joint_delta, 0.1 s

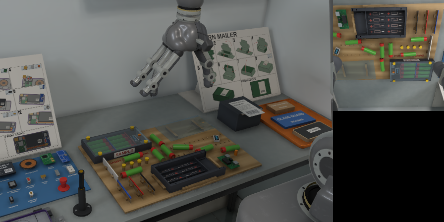R joints 1 12 8 105 -23 74 -100, 541 56 292, 0 0 -100, 4 100 0, 144, tips 0 -85 177, 30 122 159, 0 82 179, -30 122 159. Torso joints 756. Camera -261 594 720, 75 -47 -47, -49 -87 7

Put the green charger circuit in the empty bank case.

R497506482527517460623484t500509499i500502498m500490499r500502498
